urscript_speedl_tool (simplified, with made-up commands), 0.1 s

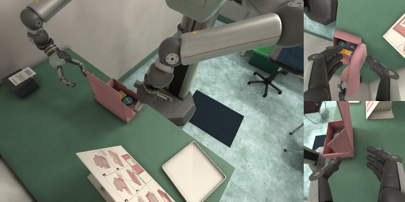R -315 632 525, 61 68 -41, -59 5 -80, 61, tips 0 -40 145, 23 38 146, 0 38 146, -23 39 146. L -12 580 371, -26 95 19, -38 8 -92, 57, tips 0 38 145, 23 -36 147, 0 -36 147, -23 -37 147. Base. Camera 1577, 6 84 54, 100 -7 0

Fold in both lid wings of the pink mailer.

right: speedl(in_tool([-0.006, 0.005, -0.002, 0.00, 0.00, 0.00]), a=5)
right: rq_move(132)
right: set_thumb([0.000, 0.000, 0.000])
right: set_index([0.000, 0.000, 0.000])
right: set_middle([0.000, 0.000, 0.000])
right: set_ring([0.000, 0.000, 0.000])
left: speedl(in_tool([-0.033, 0.099, -0.023, 0.04, -0.08, 0.56]), a=5)
left: rq_move(140)
left: set_thumb([0.000, 0.000, 0.000])
left: set_index([0.000, 0.000, 0.000])
left: set_middle([0.000, 0.000, 0.000])
left: set_ring([0.000, 0.000, 0.000])
set_base([0.000, 0.000, 0.00])
